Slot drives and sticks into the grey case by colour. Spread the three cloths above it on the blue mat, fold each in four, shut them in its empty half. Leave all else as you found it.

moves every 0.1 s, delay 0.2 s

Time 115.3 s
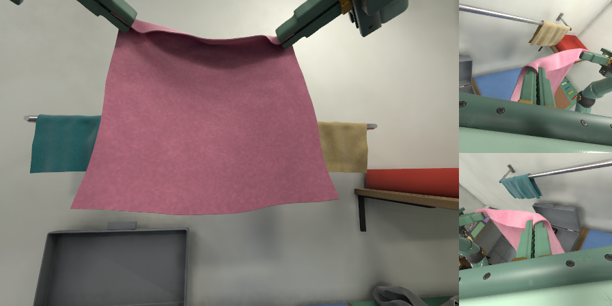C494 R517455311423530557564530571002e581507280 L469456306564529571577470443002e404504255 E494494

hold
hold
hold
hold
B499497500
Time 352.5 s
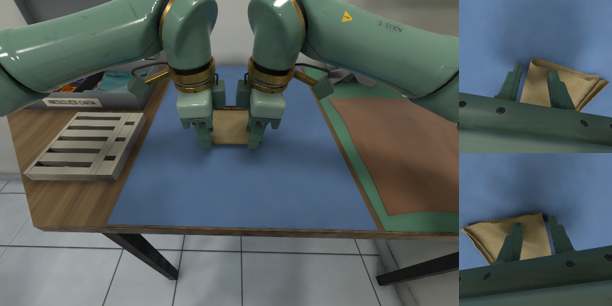C549 R512571322490599506499506400039e583534294 L488573322507600506500494600038e418531295 E500549

R500501500 L500500500
R500502500 L500502500
L500503500
R500500499 L500502499
R500501499 L500501499
L500502500
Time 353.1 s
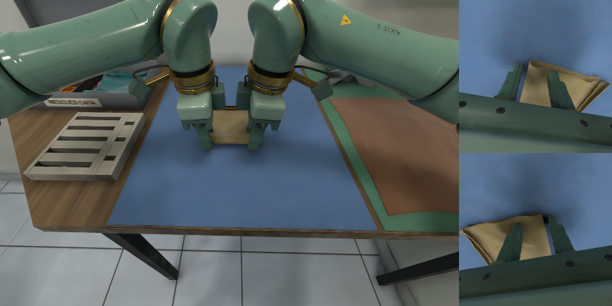C549 R512572322490599506499505400039e583534294 L488574322507600506500494600038e418532295 E500549

R500502500 L500502500
R499502500 L500502499
hold
hold
R500501500500499500495 L500501500500500500495
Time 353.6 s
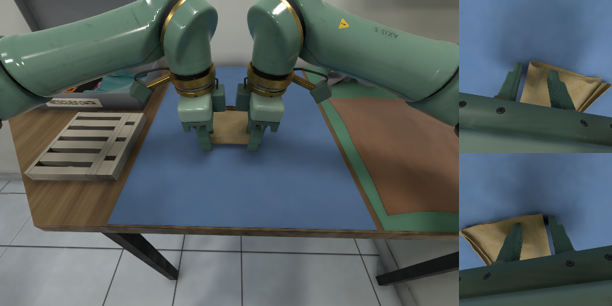C549 R511573322490599506499506400039e583535295 L488575322507600506500494600039e418533295 E500549

hold
R500502501500500500493 L500502501499500500496
R500502501
R500501501500500500494 L500501501499500500494
R500502502 L500502502
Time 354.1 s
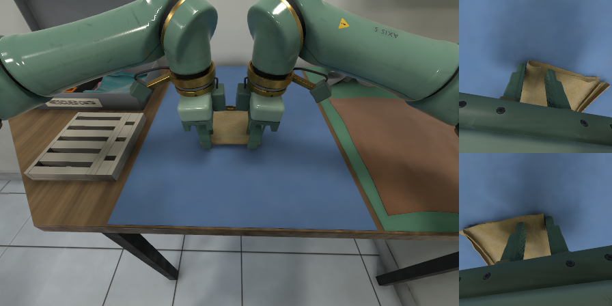C549 R511573323490599506499506400030e583535295 L488575323507600506499494600030e418533296 E500549

R500502502499500500496 L500502501500500500497
R500502502 L500502502
R500502502500500500495 L500502503500500500494
R500502503 L500501504
R500502504500500500497 L500502504500500500497
